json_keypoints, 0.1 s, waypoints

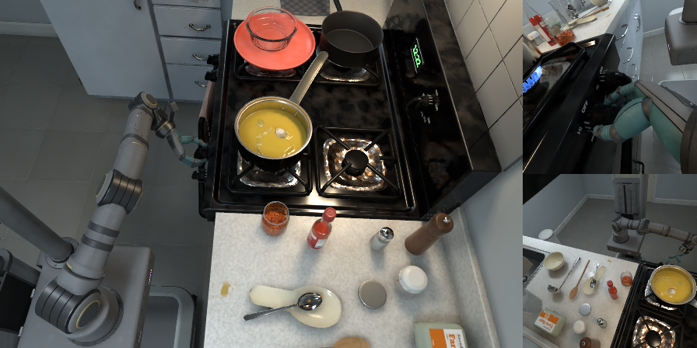R 301 462 870, 87 15 -47, 0 -95 -31, 34, tips 12 17 104, 20 64 105, 6 63 106. Camera 439 -152 1833, 4 49 -87, 100 2 5
{"arm": {"points": [196.4, 443.3, 926.4, 300.7, 487.3, 878.1, 300.4, 436.0, 861.1], "thumb": [12.4, 16.6, 104.3], "index": [20.3, 63.5, 105.3], "middle": [5.8, 63.0, 105.5]}}

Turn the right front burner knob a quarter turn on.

{"arm": {"points": [196.7, 443.4, 926.2, 300.9, 489.5, 878.7, 300.8, 434.6, 860.6], "thumb": [12.6, 14.1, 104.4], "index": [20.4, 65.7, 105.5], "middle": [5.7, 65.1, 105.6]}}
